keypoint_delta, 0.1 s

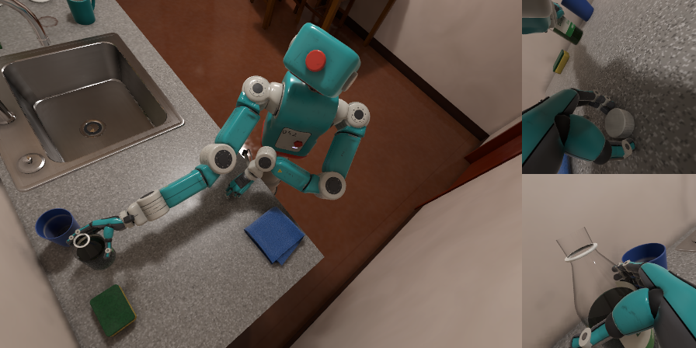R -239 680 156, -31 22 -92, -95 0 32, 63, tips 10 -11 79, 14 76 78, 3 72 82, -8 72 79, -18 68 68. L 90 774 382, 0 100 0, 78 0 63, 38, tips 10 -7 82, 16 -55 83, 4 -55 83, -6 -27 43, -14 -26 39. Camera 787, 19 85 50, 98 -22 0

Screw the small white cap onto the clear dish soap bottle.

R500500500t500504502i500495503m500494501r500495501l500497502 L500500500493500495506500505t500495500i500505500m500505500l500500500
